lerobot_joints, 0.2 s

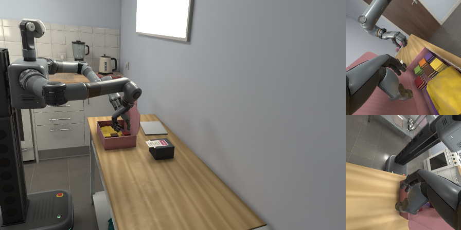R joints 47 85 -42 99 115 -98 -125, 504 -381 968, 30 1 -95, -82 50 -26, 40, tips 17 18 124, 26 75 124, 6 75 124, -15 75 121. L joints 73 52 -78 117 67 -28 -3, 527 -94 970, 31 -24 -92, -2 97 -25, 55, tips 17 -11 124, 27 -83 125, 6 -83 124, -13 -40 66. Torso joints 634. Base. Camera 254 -1598 1478, 38 87 -32, 92 -37 9
{"right_j1.pos": 47.0, "right_j2.pos": 84.7, "right_j3.pos": -41.8, "right_j4.pos": 99.4, "right_j5.pos": 114.8, "right_j6.pos": -97.7, "right_j7.pos": -125.0, "right_grip.pos": 42, "right_thumb_x.pos": 16.6, "right_thumb_y.pos": 18.3, "right_thumb_z.pos": 123.5, "right_index_x.pos": 26.1, "right_index_y.pos": 75.4, "right_index_z.pos": 124.3, "right_middle_x.pos": 5.6, "right_middle_y.pos": 75.1, "right_middle_z.pos": 124.5, "right_ring_x.pos": -15.1, "right_ring_y.pos": 75.3, "right_ring_z.pos": 120.9, "left_j1.pos": 72.8, "left_j2.pos": 51.8, "left_j3.pos": -77.6, "left_j4.pos": 117.0, "left_j5.pos": 66.5, "left_j6.pos": -28.3, "left_j7.pos": -2.8, "left_grip.pos": 58, "left_thumb_x.pos": 16.8, "left_thumb_y.pos": -11.0, "left_thumb_z.pos": 123.6, "left_index_x.pos": 26.8, "left_index_y.pos": -82.8, "left_index_z.pos": 124.6, "left_middle_x.pos": 5.6, "left_middle_y.pos": -82.6, "left_middle_z.pos": 124.5, "left_ring_x.pos": -13.1, "left_ring_y.pos": -40.1, "left_ring_z.pos": 66.5, "t1.pos": 634.4, "forward.pos": 0.0, "left.pos": 0.0, "turn_left.pos": 0.0}

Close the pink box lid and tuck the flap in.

{"right_j1.pos": 50.6, "right_j2.pos": 79.9, "right_j3.pos": -41.7, "right_j4.pos": 91.1, "right_j5.pos": 116.4, "right_j6.pos": -102.3, "right_j7.pos": -124.6, "right_grip.pos": 51, "right_thumb_x.pos": 16.6, "right_thumb_y.pos": 11.3, "right_thumb_z.pos": 123.5, "right_index_x.pos": 27.1, "right_index_y.pos": 81.4, "right_index_z.pos": 124.3, "right_middle_x.pos": 5.6, "right_middle_y.pos": 82.1, "right_middle_z.pos": 124.5, "right_ring_x.pos": -16.1, "right_ring_y.pos": 82.3, "right_ring_z.pos": 120.9, "left_j1.pos": 71.1, "left_j2.pos": 53.7, "left_j3.pos": -76.8, "left_j4.pos": 118.5, "left_j5.pos": 60.7, "left_j6.pos": -28.0, "left_j7.pos": -1.1, "left_grip.pos": 58, "left_thumb_x.pos": 16.9, "left_thumb_y.pos": -11.2, "left_thumb_z.pos": 123.6, "left_index_x.pos": 26.8, "left_index_y.pos": -83.0, "left_index_z.pos": 124.6, "left_middle_x.pos": 5.6, "left_middle_y.pos": -82.5, "left_middle_z.pos": 124.5, "left_ring_x.pos": -13.2, "left_ring_y.pos": -40.0, "left_ring_z.pos": 66.3, "t1.pos": 634.4, "forward.pos": -0.2, "left.pos": 0.0, "turn_left.pos": 0.0}
